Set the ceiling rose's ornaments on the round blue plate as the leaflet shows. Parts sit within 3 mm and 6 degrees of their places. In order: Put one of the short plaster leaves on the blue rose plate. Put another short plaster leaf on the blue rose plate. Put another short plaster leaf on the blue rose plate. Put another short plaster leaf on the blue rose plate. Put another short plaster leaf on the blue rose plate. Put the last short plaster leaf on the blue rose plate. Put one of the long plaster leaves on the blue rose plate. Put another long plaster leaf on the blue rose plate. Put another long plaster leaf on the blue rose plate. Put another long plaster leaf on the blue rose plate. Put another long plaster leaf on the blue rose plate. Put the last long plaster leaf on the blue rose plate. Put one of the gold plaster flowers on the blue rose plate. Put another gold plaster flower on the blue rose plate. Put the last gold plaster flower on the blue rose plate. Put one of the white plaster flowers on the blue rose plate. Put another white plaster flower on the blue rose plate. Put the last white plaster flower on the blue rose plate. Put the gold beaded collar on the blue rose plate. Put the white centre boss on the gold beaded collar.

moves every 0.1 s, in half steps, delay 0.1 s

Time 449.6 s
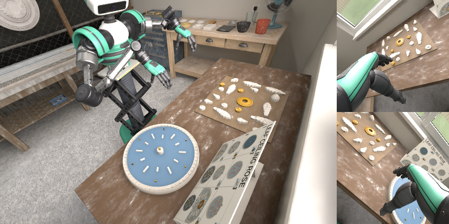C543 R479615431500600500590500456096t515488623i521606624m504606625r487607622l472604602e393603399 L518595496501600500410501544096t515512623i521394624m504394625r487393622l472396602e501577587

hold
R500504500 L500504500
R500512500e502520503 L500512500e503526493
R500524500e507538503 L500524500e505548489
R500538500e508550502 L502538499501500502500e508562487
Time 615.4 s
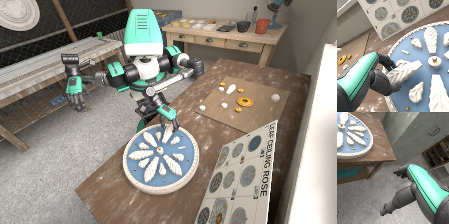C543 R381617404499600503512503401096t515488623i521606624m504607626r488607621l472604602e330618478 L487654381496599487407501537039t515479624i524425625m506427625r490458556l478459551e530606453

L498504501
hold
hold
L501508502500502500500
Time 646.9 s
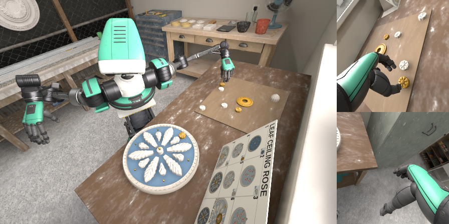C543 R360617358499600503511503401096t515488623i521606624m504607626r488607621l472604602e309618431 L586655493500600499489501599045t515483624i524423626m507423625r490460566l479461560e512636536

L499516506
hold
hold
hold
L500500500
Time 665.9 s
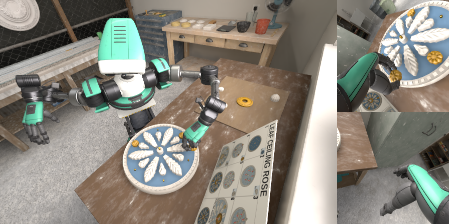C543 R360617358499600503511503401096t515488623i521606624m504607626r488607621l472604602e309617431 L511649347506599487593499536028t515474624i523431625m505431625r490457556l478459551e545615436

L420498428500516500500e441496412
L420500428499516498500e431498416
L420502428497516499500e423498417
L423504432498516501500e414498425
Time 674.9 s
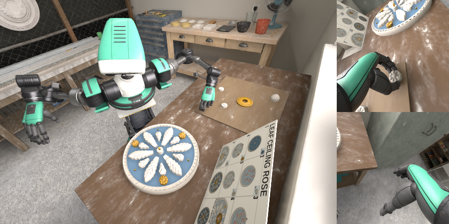C543 R360617358499600503511503401096t515488623i521606624m504607626r488607621l472604602e309618431 L540665433487599504530500595028t515475624i524433625m506432625r490459562l479461556e525622530

Lr500500497l500500498
hold
L500492500m500514495r500499497l500499498
L500476500
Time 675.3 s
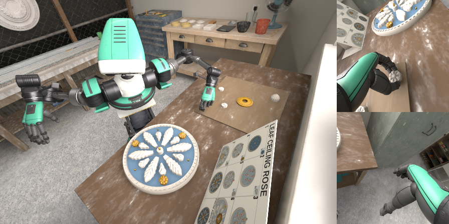C543 R360617358499600503511503401096t515488623i521606624m504607626r488607621l472604602e309618431 L540665433487599504530500595028t515475624i524433625m506432625r490460559l479461554e525622530

L499456491500498500500
L495438479500496500500r499499499l500499499
L487436456500492500500
L479452430500486500500
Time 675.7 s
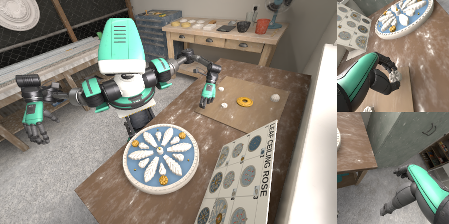C543 R360617358499600503511503401096t515488623i521606624m504607626r488607621l472604602e309618431 L539656431487599503529501596028t515475624i524433625m506432625r490459557l479459552e527621528

L473472410501480502500r500499499l500499499
L466490403500478500500
L460498401500480500500
L457500404497480499500
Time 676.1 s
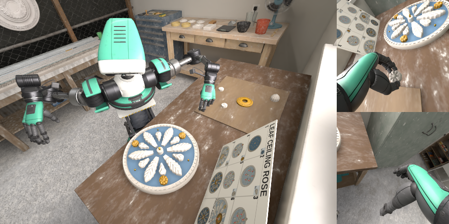C543 R360617358499600503511503401096t515488623i521606624m504607626r488607621l472604602e309618431 L533649411487599503515499599028t515475624i524433625m506432625r490457556l478458551e541618512

L455500405497478499500
L452502407499478498500
L447502408499480498500
L444500410497480499500e529498393
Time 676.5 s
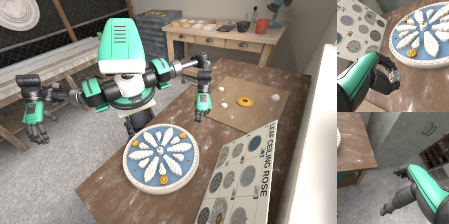C543 R360617358499600502511503401096t515488623i521606624m504607626r488607621l472604602e309618431 L524649393486599501501499600028t515475624i524433625m506432625r490457556l478458551e549619498

L439500413497478499500e519492388
L437500417499478498500
L434502419500480500500
L430502422500480500500t501472491
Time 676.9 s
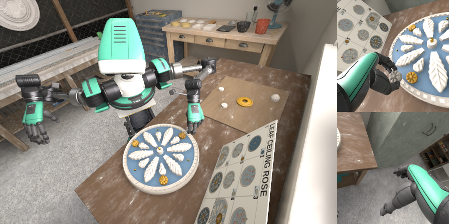C543 R360617358499600502511503401096t515488623i521606624m504607626r488607621l472604602e309617431 L510649372486599498485500599028t515475624i524433625m506432625r490457556l478458551e554618467

L425502425499480498500e480486384
L423500429497480499500
L421500433497480499500
L416502436499480498500
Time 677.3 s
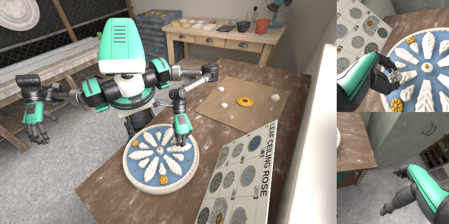C543 R360617358499600503511503401096t515488623i521606624m504607626r488607621l472604602e309617431 L494649356486599496470500596028t514475624i524433625m506432625r490457556l478458551e548615442

L414500440499480498500
L412500444499480498500e434484405
L408498449499480498500e423478410
L405498453500480500500e416482419
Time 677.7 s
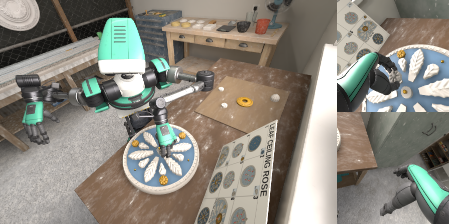C543 R360617358499600503511503401096t515488623i521606624m504607626r488607621l472604602e309617431 L478649344487599494458500591028t514475624i524433625m506432625r490457556l478458551e538613426

L404500458498480501500e413488428
L404506465497480499500
L417512474499482498500
L434516481500486500500
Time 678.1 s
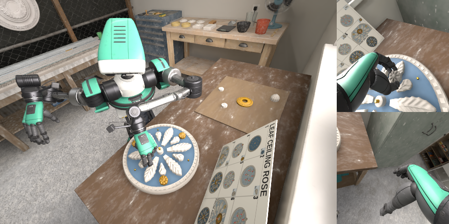C543 R360617358499600503511503401096t515488623i521606624m504607626r488607621l472604602e309618431 L455650334489599492444500583028t513475624i524433625m506432625r490457556l478458551e514611407

L457524490498492501500
L476526497498496501500t504472490
L489518498
L497508499
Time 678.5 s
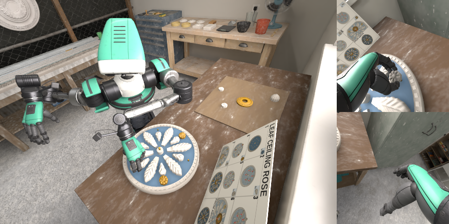C543 R360617358499600503511503401096t515488623i521606624m504607626r488607621l472604602e309618431 L447655331489599491439500579028t514475624i524433625m506432625r490457556l478458551e508613404

hold
hold
L500498500
L498502501500498500500
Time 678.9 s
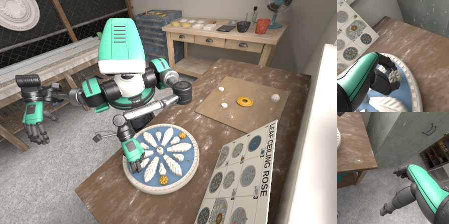C543 R360617358499600503511503401096t515488623i521606624m504607626r488607621l472604602e309618431 L447656331489599491439500579028t514475624i524433626m506432625r490457556l478458551e508613404

L495510503
L496514505500498500500
L498514504
L500512500e500498500
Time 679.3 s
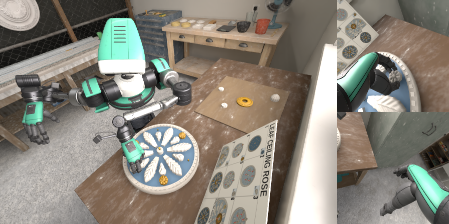C543 R360617358499600503511503401096t515488623i521606624m504607626r488607621l472604602e309618431 L446658332489599491438500578028t514475624i524433626m506432625r490457556l478458551e507614403

L500512500
L500512500
L500510500
L500506500
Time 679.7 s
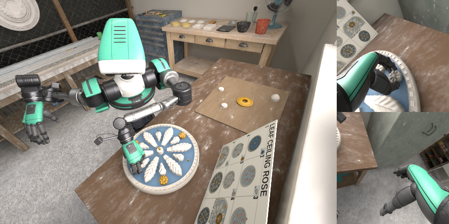C543 R360617358499600503511503401096t515488623i521606624m504607626r488607621l472604602e309618431 L446661332489599491438500578028t514475624i524433626m506432625r490457556l478458551e507615403

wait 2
L500500500
hold
Lt501486497i499508498m500507498
Lt500499500i500501500m500501500
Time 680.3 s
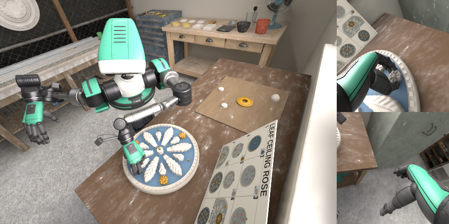C543 R360617358499600503511503401096t515488623i521606624m504607626r488607621l472604602e309618431 L446661332489599491438500578028t514475624i524433626m506432626r490457556l478458551e507615403

Lt500501500i500499500m500499500
Lt500501500i500498500m500498500
Lt500501500i500498500m500498500
Lt500502500i500497500m500497500
Lt501507500i500493500m500493500r500500503l500502503
Lt501505500m500495500r500501504l500501503
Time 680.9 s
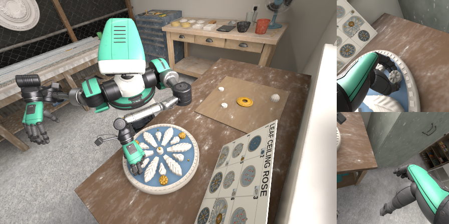C543 R360617358499600503511503401096t515488623i521606624m504607626r488607621l472604602e309618431 L446661332489599491438500578034t514478624i524430626m506428626r490457556l478458551e507615403

Lr500502507l501502506
Ll500500503
L500490500r500499503l500500503
L500474500r500500502l500500502
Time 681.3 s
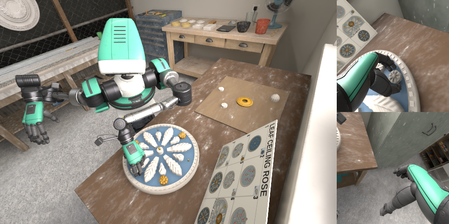C543 R360617358499600503511503401096t515488623i521606624m504607626r488607621l472604602e309618431 L446661332489599491438500578045t515483624i524424626m506424626r490459563l478460556e507615403

L514456503500502500500i500499500m500499500r500500502
L536444507502506499500r500501502
L565450514502510499500l501500501
L590470519501514497500e582486546
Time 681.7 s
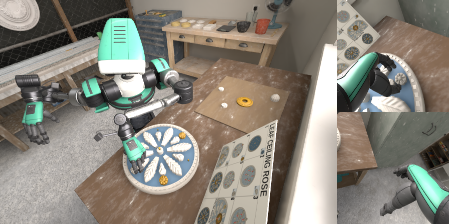C543 R360617358500600503511503401096t515488623i521606624m504607626r488607621l472604602e309618431 L451652333489599492440500580046t515483624i524423626m506423626r490459565l478460558e514611407

L604488526502516499500e593498560
L606496532502518499500l500501501e592506568
L604498536502518499500e585508576
L603500542503516498500
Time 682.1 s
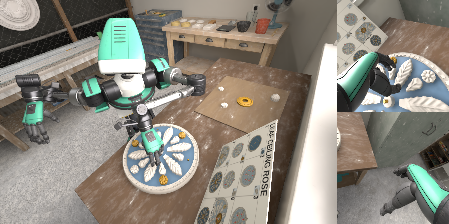C543 R360617358500600503511503401096t515488623i521606624m504607626r488607621l472604602e309618431 L473649339490599493451501587046t515483624i524423626m506423626r490460566l479461559e533612421

L601498546502516496500
L600500548501516497500
L598500552502516499500e556510597
L596500556502516499500e546506601
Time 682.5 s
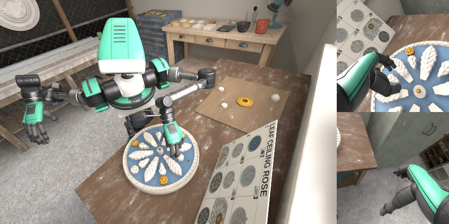C543 R360617358500600503511503401096t515488623i521606624m504607626r488607621l472604602e309618431 L495649349491599495461501592046t515483624i524423626m506423626r490460566l478461560e547615441

L591498560502516499500e537506605
L590498562501514497500
L588498566501514497500
L586500570503516498500
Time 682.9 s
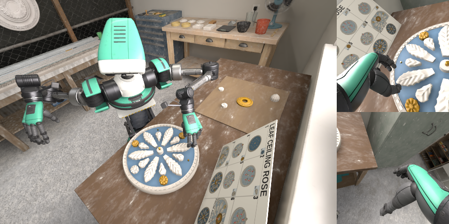C543 R360617358500600503511503401096t515488623i521606624m504607626r488607621l472604602e309617431 L514649363492600496472501596046t515483624i524423626m506423626r490460566l478461560e553617464

L582500572503516498500
L580500576502514499500
L578500580502514499500
L576498581501516497500
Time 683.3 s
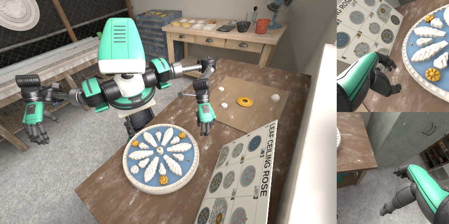C543 R360617358499600503511503401096t515488623i521606624m504607626r488607621l472604602e309617431 L532649379493600498483500599046t515483624i524423626m506423626r490460566l478461560e552618487

L572498582501516497500
L570500586502514499500
L566500588502514499500
L563498590501516497500e465508569
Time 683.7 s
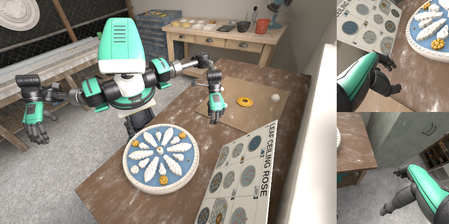C543 R360617358499600503511503401096t515488623i521606624m504607626r488607621l472604602e309617431 L546649395494600499493501600046t515483624i524423626m506423626r490460566l478461560e547618502

L560498592501516497500
L556498595502516499500
L555500596502516499500
L551500598502516499500
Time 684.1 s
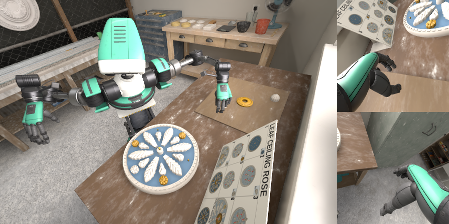C543 R360617358499600503511503401096t515488623i521606624m504607626r488607621l472604602e309617431 L559649414496600499504501600046t515483624i524423626m506423626r490460566l478461560e539620516

L548500600503514498500
L544500601502514499500e466514535
L539498601501516497500e470516527
L536498604501516497500
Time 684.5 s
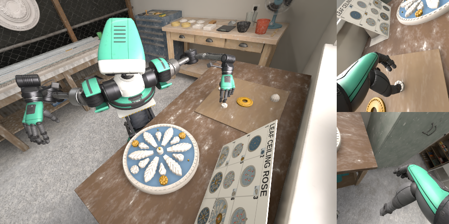C543 R360617358499600503511503401096t515488623i521606624m504607626r488607621l472604602e309617431 L569649436497600500515501599046t515483624i524423626m506423626r490460566l478461560e530622525

L533500606502516499500
L531498607502516499500
L527502605502516499500
L523508605503516498500
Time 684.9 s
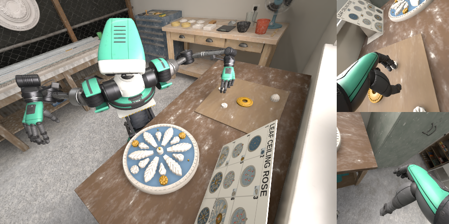C543 R360617358499600503511503401096t515488623i521606624m504607626r488607621l472604602e309618431 L576649459499600499526501596046t515483624i524423626m506423626r490460566l478461560e524624531

L518516591503514498500e485508510
L511528567502510499500
L506534542502506499500
L503532522
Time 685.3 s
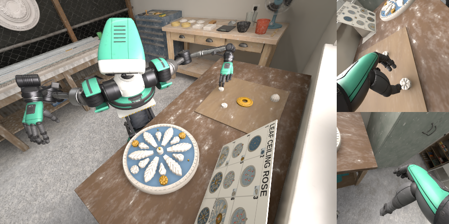C543 R360617358499600503511503401096t515488623i521606624m504607626r488607621l472604602e309617431 L580653478500600499536501593046t515483624i524423626m506423626r490460566l478461560e520625533

L501522509
L501510502
L500502500
hold
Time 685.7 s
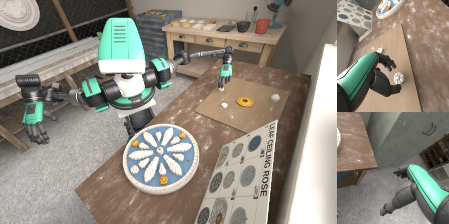C543 R360617358499600503511503401096t515488623i521606624m504607626r488607621l472604602e309617431 L580658481501600500537500593046t515483624i524423626m506423626r490460566l478461560e518626534

hold
L503512498501504502500
L505524497501506502500
L504528495500506500500
L501526497
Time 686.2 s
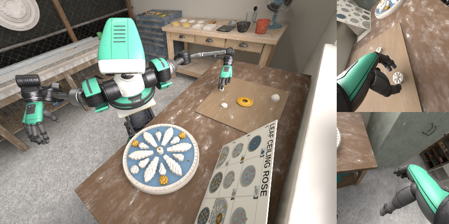C543 R360617358499600503511503401096t515488623i521606624m504607626r488607621l472604602e309617431 L580660480500600500539500592046t515483624i524423626m506423626r490460566l478461560e519626533

L500520500
L498514501
L500508500
hold
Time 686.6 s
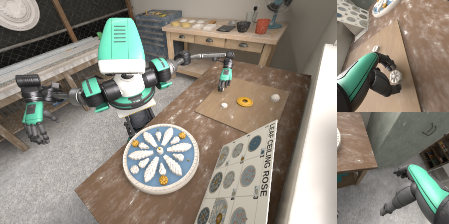C543 R360617358499600503511503401096t515488623i521606624m504607626r488607621l472604602e309617431 L581665480500600500540500592046t515483624i524423626m506423626r490460566l478461560e519626533

hold
Lt500497500i500504500m500504500
Lt500491500i500510500m500509500
Lt500488500i500512500m500513500
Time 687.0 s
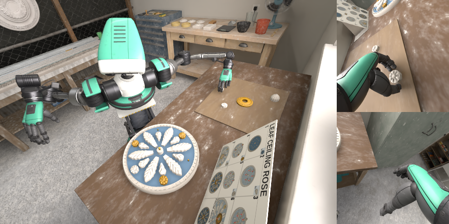C543 R360617358499600503511503401096t515488623i521606624m504607626r488607621l472604602e309617431 L581665480500600500540500592042t515482624i524425626m506425626r490460566l478461560e519626533

Lt500490500i499507499m500506499
Lt500499499i499503499m500502499
Lt501488497i499507498m500506497r500500499l500500499
Lt502477493i499512497m500511496r500500497l501500497
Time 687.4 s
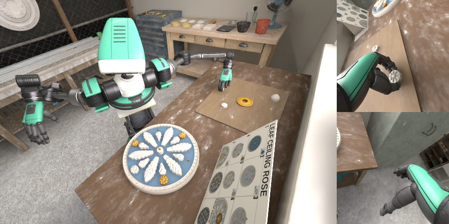C543 R360617358499600503511503401096t515488623i521606624m504607626r488607621l472604602e309617431 L581665480500600500540500592032t515478625i524432626m506431626r490460566l478461560e519626533

Lt503470491i498515496m500514495
Lt503471491r500500497l501499497
Lt503474492i498513496m500513495r500500497l501499497
Lt502480494i498511497m500510496
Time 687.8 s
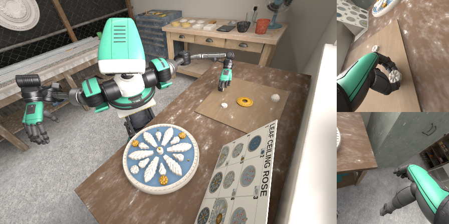C543 R360617358499600503511503401096t515488623i521606624m504607626r488607621l472604602e309617431 L581665480500600500540500592029t515476624i524433626m506432625r490460562l479460556e519626533

Lr500500497l500500498
Ll500500498
L500496500t503479494r500499497l500500498
L500482500
L499464498l500499499
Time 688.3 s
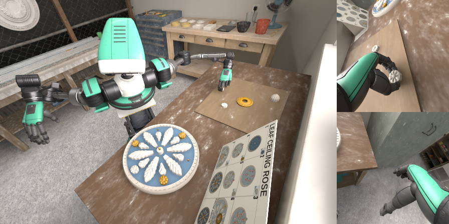C543 R360617358499600503511503401096t515488623i521606624m504607626r488607621l472604602e309617431 L581665480500600500540500592029t515476624i524433626m507432625r490459558l479460553e519626533

L493444486500504500500m499510497r499499499l500499499
L486434468500508500500
L472442444501512502500e523496484
L459460421499516503500r500499499l500499499e524504482
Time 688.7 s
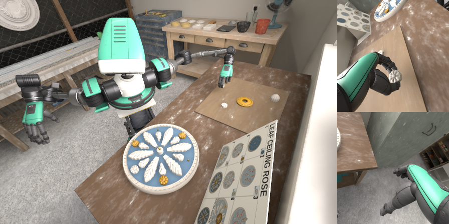C543 R360617358499600503511503401096t515488623i521606624m504607626r488607621l472604602e309617431 L579654477501600500543500590029t515476624i524433626m506432625r490458557l478459552e521624532

L450480411498520501500e524502482
L444494410500520500500t502477494m500511496r500499499
L441498412500520500500t503475492i498513496m500512495
L437502414498520501500t503472491i498514496m500513495
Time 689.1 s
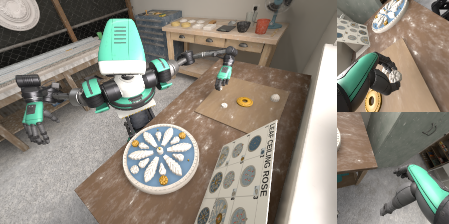C543 R360617358499600503511503401096t515488623i521606624m504607626r488607621l472604602e310618431 L568649456500600500556499583029t515476624i524433626m506432625r490457556l478458551e527624528

L434502417498520501500t503471491i498515496m500514495
L431500419498520501500
L428500421498520501500t503471490
L424500423498520501500
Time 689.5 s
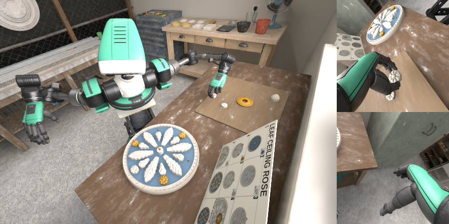C543 R360617358499600503511503401096t515488623i521606624m504607626r488607621l472604602e310618431 L555649441500600500566500575028t515476624i524433626m507432625r490457556l478458551e532623524

L422500427498520501500
L420500431498520501500
L417498433498522501500
L416498436500522500500
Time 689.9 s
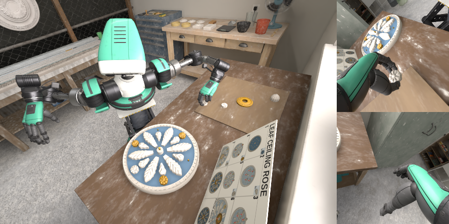C543 R360617358499600503511503401096t515488623i521606624m504607626r488607621l472604602e310618431 L536649423500600500578500562028t515476624i524433626m507432626r490457556l478458551e542620512

L413500438499520498500
L410500442497520499500
L408498446498520501500
L406500450498522501500e529488418
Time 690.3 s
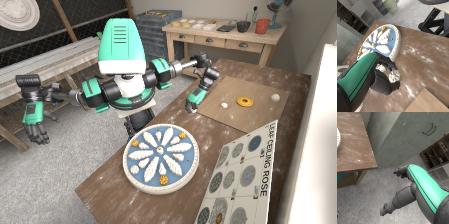C543 R360617358499600503511503401096t515488623i521606624m504607626r488607621l472604602e310618431 L517649410501600500587499549028t515476624i524433626m507432626r490457556l478458551e549619496

L404500451498522501500e524482414
L402498455498522501500
L401500460498522501500
L401498463498522501500
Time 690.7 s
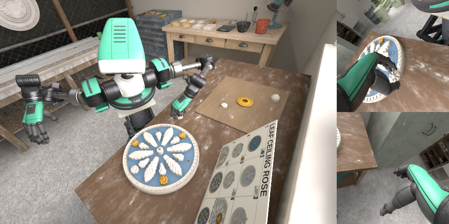C543 R360617358499600503511503401096t515488623i521606624m504607626r488607621l472604602e309618431 L499649401501600500593499536028t515476624i524433626m507432626r490457556l478458551e553616482

L400500466498522501500e497482403
L405506470498520501500
L423514479498516501500
L443526487498512501500
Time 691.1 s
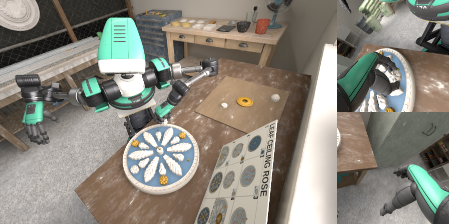C543 R360617358499600502511503401096t515488623i521606624m504607626r488607621l472604602e309617431 L478649393501600500598499520028t515476624i524433626m507432626r490457556l478458551e553613460

L468528492498508501500
L485524496
L494514499498502501500t503475492i498513496m499513495
Lt503480495i498511497m499511496
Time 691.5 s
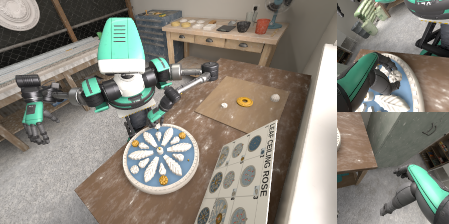C543 R360617358499600503511503401096t515488623i521606624m504607626r488607621l472604602e309617431 L470655391501600500599499514028t515476624i524433626m507432626r490457556l478458551e551614451

hold
Lm499510496
L502502499t502479494
L502512499500494500500
